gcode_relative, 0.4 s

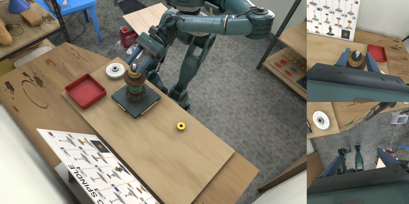R 368 -194 261, 0 0 -100, 0 -100 0, 110. L 560 164 220, 86 -9 -50, -10 -99 0, 48. Base. Camera 975 597 857, -44 -35 -83, -66 75 3

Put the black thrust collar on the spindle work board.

T2 G91 G1 X0.8 Y0.5 Z1.3 A0.0 B0.0 C0.0 S22.9
